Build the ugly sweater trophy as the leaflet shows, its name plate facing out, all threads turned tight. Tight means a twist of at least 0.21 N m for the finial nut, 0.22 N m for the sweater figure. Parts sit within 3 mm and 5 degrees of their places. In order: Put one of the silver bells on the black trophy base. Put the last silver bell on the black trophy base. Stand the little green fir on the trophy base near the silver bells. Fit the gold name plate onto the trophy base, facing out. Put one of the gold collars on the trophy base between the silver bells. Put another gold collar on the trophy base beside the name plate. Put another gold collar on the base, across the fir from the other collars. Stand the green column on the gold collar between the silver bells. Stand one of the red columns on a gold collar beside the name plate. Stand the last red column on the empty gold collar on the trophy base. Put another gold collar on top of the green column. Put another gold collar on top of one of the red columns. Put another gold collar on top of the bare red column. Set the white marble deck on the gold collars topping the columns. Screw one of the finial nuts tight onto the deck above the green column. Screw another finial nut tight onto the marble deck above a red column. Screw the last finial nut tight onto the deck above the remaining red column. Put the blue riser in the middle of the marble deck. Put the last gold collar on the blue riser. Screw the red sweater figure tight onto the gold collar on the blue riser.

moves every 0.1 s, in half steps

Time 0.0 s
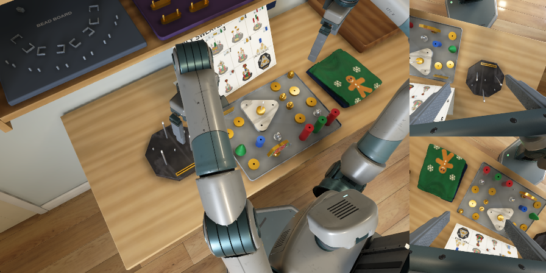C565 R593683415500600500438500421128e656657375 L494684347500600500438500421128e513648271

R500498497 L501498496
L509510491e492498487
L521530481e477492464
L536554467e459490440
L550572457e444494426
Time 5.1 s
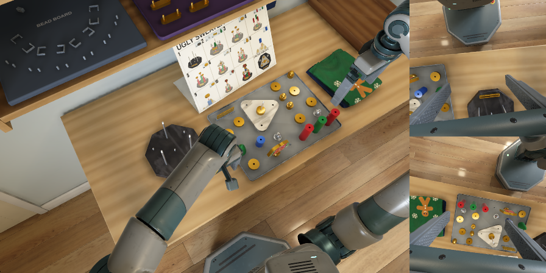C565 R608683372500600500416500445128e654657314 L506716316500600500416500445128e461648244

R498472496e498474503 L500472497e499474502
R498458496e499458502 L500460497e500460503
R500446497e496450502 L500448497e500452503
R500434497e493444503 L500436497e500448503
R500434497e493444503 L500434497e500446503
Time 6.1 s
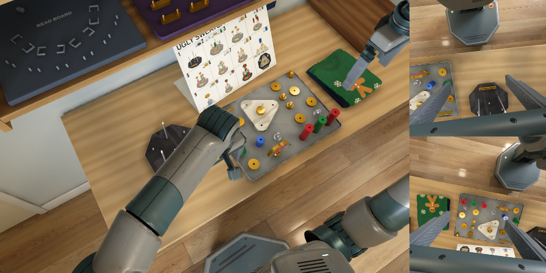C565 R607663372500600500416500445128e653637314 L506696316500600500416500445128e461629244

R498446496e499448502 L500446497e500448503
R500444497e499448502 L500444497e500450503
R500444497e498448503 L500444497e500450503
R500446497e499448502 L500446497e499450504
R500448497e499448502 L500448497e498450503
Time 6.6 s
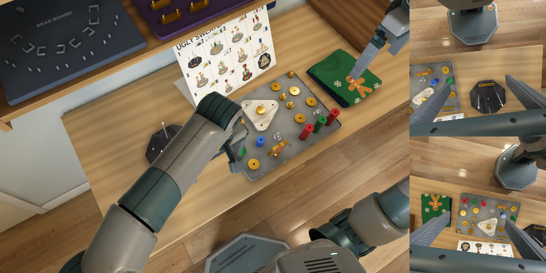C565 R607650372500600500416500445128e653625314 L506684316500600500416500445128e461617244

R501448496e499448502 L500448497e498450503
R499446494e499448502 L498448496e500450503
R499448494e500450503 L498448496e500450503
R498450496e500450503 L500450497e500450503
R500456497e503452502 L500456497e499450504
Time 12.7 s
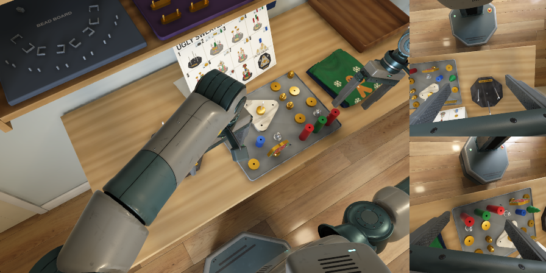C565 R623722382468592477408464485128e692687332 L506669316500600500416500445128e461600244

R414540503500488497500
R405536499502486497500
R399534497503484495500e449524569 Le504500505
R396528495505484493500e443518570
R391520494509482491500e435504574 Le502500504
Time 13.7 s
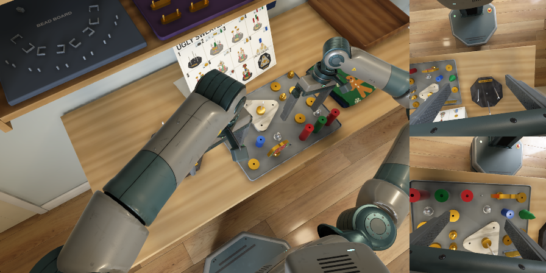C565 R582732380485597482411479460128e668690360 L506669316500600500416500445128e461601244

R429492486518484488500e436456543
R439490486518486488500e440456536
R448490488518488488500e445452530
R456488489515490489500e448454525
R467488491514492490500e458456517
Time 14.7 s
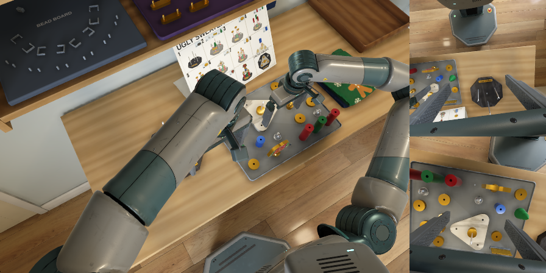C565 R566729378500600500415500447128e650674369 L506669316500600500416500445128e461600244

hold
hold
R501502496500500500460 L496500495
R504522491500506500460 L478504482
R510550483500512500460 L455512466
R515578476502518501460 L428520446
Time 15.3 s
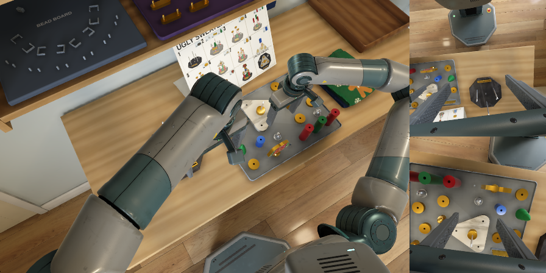C565 R567732377500600500413500450088e650675369 L503670314500600500416500445128e458601242

R516594470502522501460 L408524435e405534448
R518590471502522501475 L399528428
R515574476500518500500 L395528426
R509544484 L395530426e414544424
R504520491 L397530425e423546419
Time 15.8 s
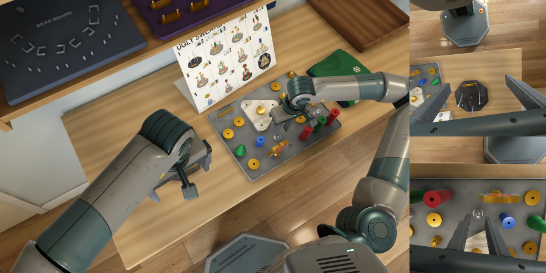C565 R570750372500600500407500462034e655683368 L483676300500600500416500445128e438609227

L397530425e417560424
L395528423e410574429
L394530425e416578428
L394530428e428574422
L397530427e442572420
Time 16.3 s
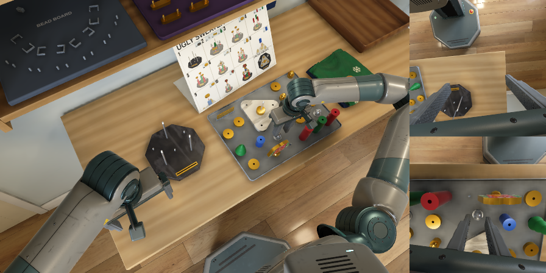C565 R570750371500600500407500463034e655683368 L460683285500600500416501445128e420624210

Re498494499 L403526429e450570421
L418524440e461560433
L436518452
L460510470
hold
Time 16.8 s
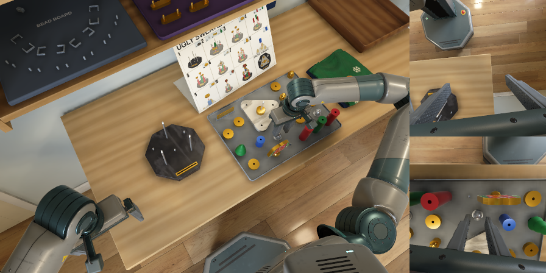C565 R570750371500600500407500462034e655682368 L443687273501600500416501445128e412636196

L496500495
hold
hold
hold
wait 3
R502498501
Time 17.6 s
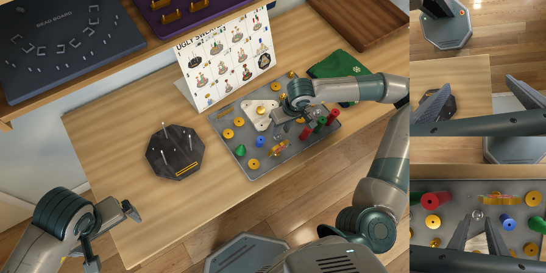C565 R570750371500600500407500462034e655682368 L443688273500600500416500445128e412636195

hold
hold
R501500498
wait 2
R500522497
R500544497500502500500
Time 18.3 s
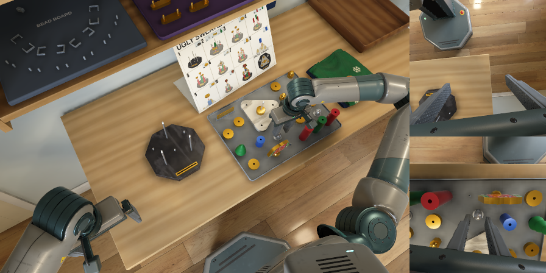C565 R570751372500600500407500462034e655683368 L443688273500600500416500445128e412636195

R500556497
R500548497
R501530498
hold
R501502498
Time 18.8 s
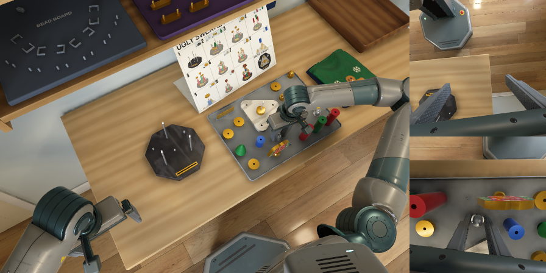C565 R570760371500600500407500463034e655687369 L443688273500600500416500445128e412636195

hold
hold
R501498498500500500466
hold
hold
hold
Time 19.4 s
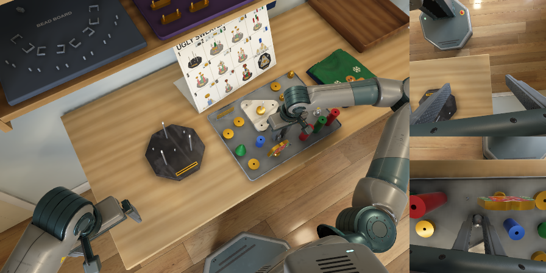C565 R570760371500600500407500463023e655687368 L443688273500600500416500445128e412636195

R498482499
R496454499
R473438508500502500500
R432446520500504500500e434464532
R395466534500506500500
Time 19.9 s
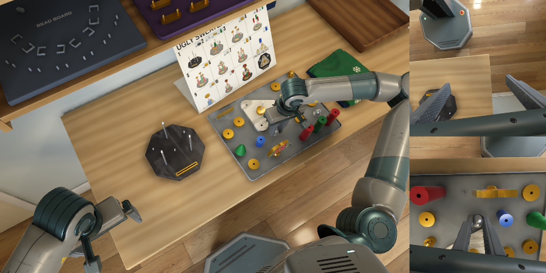C565 R564752374500600500407500465023e651683370 L443687273500600500416500445128e412636195

R372482542
R367490543502506501500
R365492542
R366490537502506501500e366488530
R363490531502506501500e362486522
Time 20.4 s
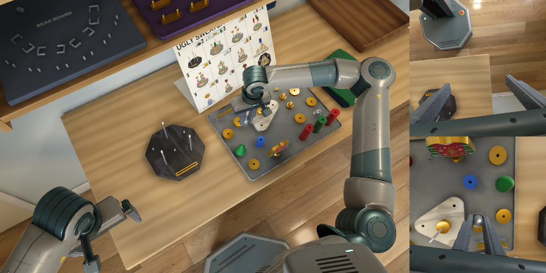C565 R535750383501600499405500468023e623679380 L443688273500600500416500445128e412636195

R360490514502506501500e362488515
R360490494502506501500e358490507
R364492470e368490500
R370492452502506501500
R376490437
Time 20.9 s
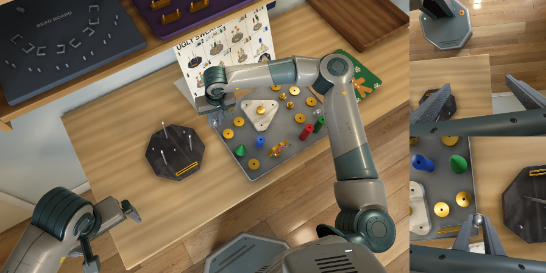C565 R506748379501600500404501472023e593676381 L443688273500600500416500445128e412636195

R379490429500506503500
R378492426
R377494428500506503500
R375498434e372498459
R372504442502506501500
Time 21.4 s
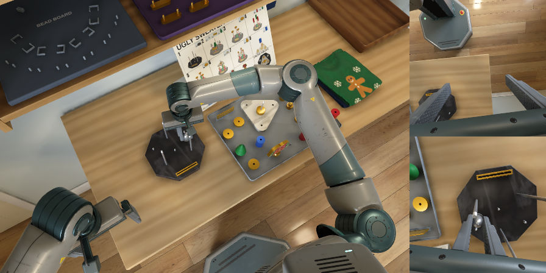C565 R479747364501600500403501476023e566675375 L443688273500600500416500445128e412636195

R371510453
R370514462500506503500
R381518475
R399516483500504503500
R431512490
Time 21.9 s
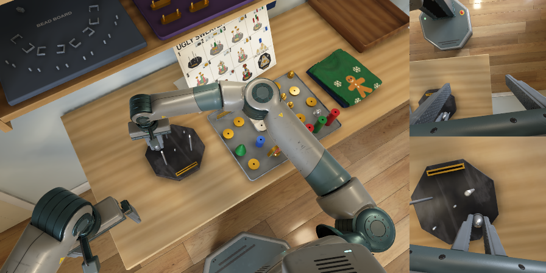C565 R453750358501600499402500479023e540679363 L442688273500600500416500445128e412636195

R463506496
hold
hold
hold
hold
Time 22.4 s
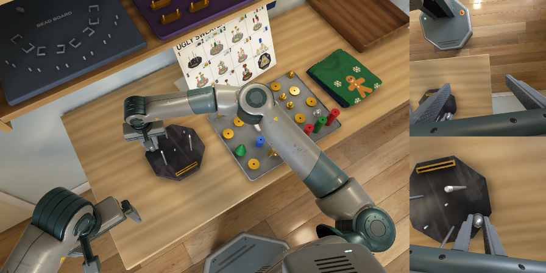C565 R450751358500600500402500480023e536680360 L443688273500600500416500445128e412636195

hold
hold
hold
R504496501
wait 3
R504504498
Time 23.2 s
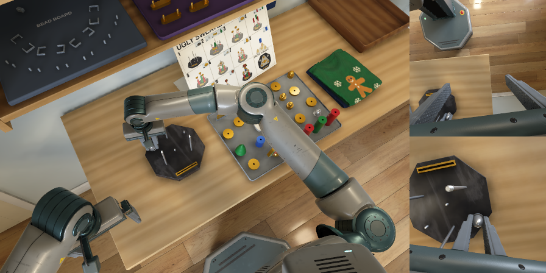C565 R450751358500600500402500480023e536680360 L443688273500600500416500445128e412636195

R504510498
R504514498
R503516500
R503516500
R503514500
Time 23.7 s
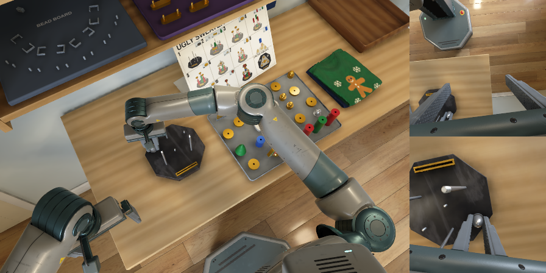C565 R450754358500600500402500480023e536682360 L443688273500600500416500445128e412636195

R504510498
hold
R503500500
hold
hold
R503500500500500500511
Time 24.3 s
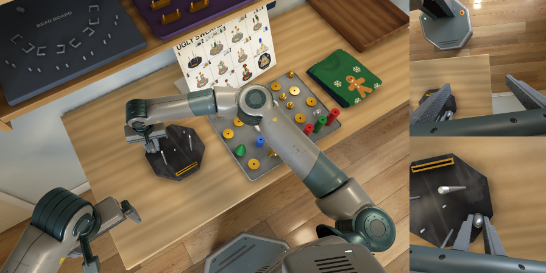C565 R450755358500600500402500480023e536682360 L443688273500600500416500445128e412636195

hold
hold
hold
R503492500
R503466500
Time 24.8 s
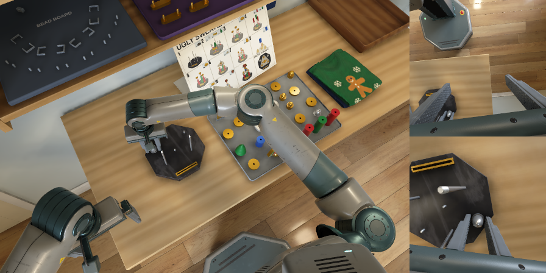C565 R451755358500600500402500480034e536682360 L443688273500600500416500445128e412636195

R507440500
R531424505497500500500
R562428512494500498500
R597452522
R620478528494500498500e605482559
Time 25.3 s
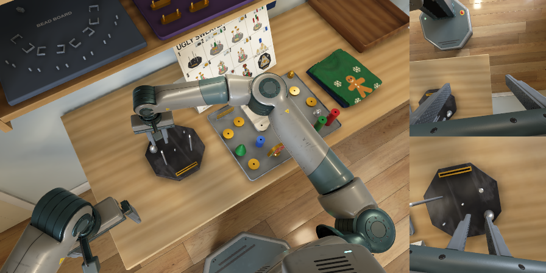C565 R461743360500600498402500480034e544675365 L443688273500600500416500445128e412636195

R633498530494500498500 L504498501
R637504531492500497500
R637506531492500497500
R637504531492500497500
R639506529492500497500
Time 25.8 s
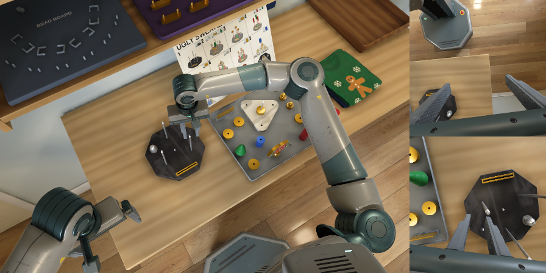C565 R489744367501600493402500480034e571675377 L443688273500600500416500445128e412636195

R640506530494500498500e629508529
R639506532494500498500e629508522
R637504531494500498500e629510515
R637504531492500497500e626514508
R636506530492500497500e624516502
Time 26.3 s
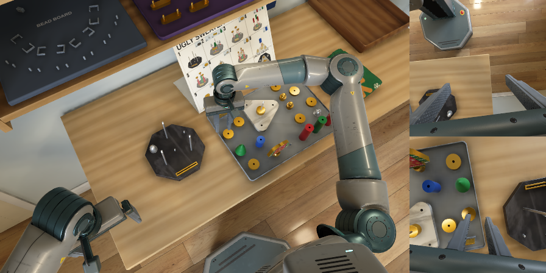C565 R519745374502599489402500480034e600677382 L443688273500600500416500445128e412636195

R636506532e624514494
R635504531494500498500
R636504530494500498500
R636504530492500497500
R636506530
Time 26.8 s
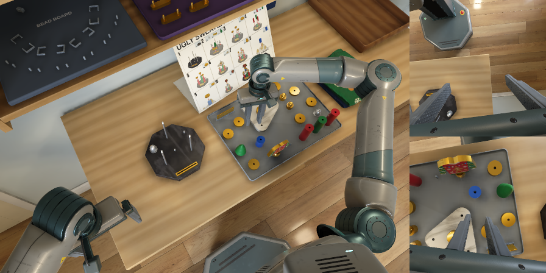C565 R547746381503599484402499480034e627681379 L443688273500600500416500445128e412636195

R636506530495500497500e609514467
R636504530495500497500
R636504530495500497500
R635504531494500498500
R635506531494500498500
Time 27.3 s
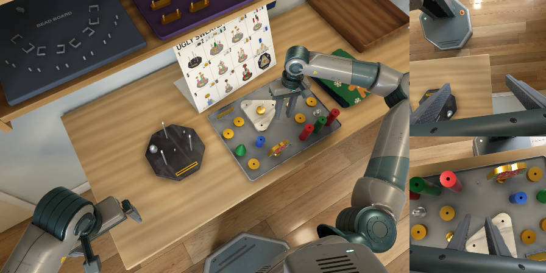C565 R576748387504598480402500480034e651684370 L443688273500600500416500445128e412636195

R635504531494500498500
R636504530495500497500
R634504529495500497500e567514454
R630504528495500497500e557508457
R610504524495500497500
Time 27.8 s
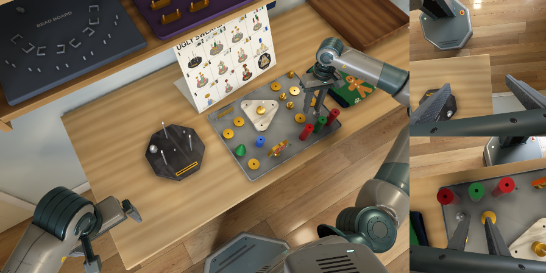C565 R604749394505597476402500480034e668688360 L443688273500600500416500445128e412636195

R588502518
R552500510
R524498505
R507498500
hold
hold
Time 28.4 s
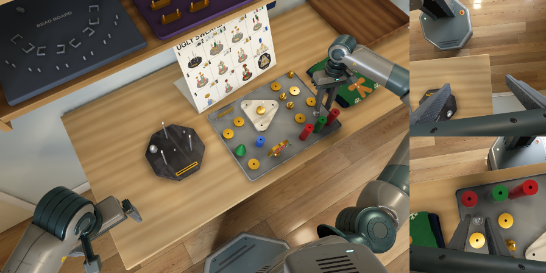C565 R613750396506597475402501480034e672689356 L443688273500600500416500445128e412636196

R500498497500500500500
hold
R498510499
R497534498
R497550498
R498552499
R498538499
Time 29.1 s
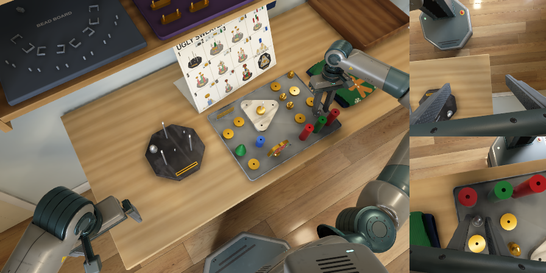C565 R613757396506597474402501480034e672691356 L443688273500600500416500445128e412636196

R500520497
hold
hold
hold
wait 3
R497498498
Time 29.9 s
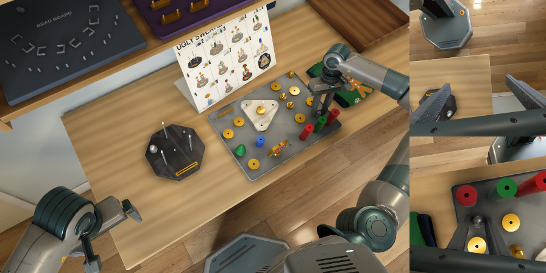C565 R613759396506597475402500480034e672692356 L443688273500600500416500445128e412636196

hold
hold
hold
hold
R501498498500500500466
hold
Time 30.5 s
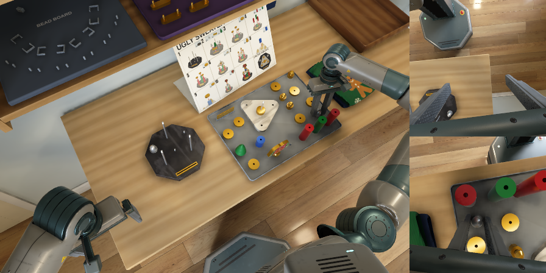C565 R613759396506597475402500480023e672692356 L443688273500600500416500445128e412636196

hold
hold
R500482497
R497454498
R473440493500502500500
R432446486500504500500
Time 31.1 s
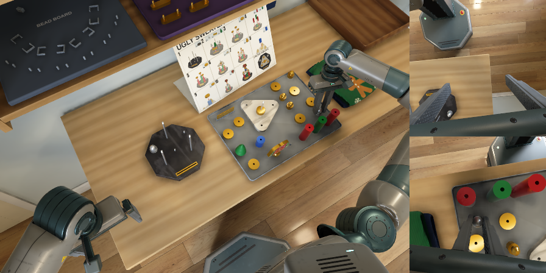C565 R612754396505597475402500480022e672691357 L443688273500600500416500445128e412636196

R395466479e441478546
R371480478500504500500e425474555
R364486475499504502500
R364490475499506502500
R365490473499506502500
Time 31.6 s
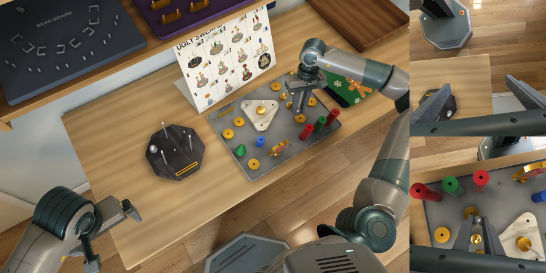C565 R586749392505596474401501483022e657686367 L443688273500600500416500445128e412636196

R364492475
R364490475500504500500
R364490475502506501500e391482543
R364492475e387480538
R364492475500506503500
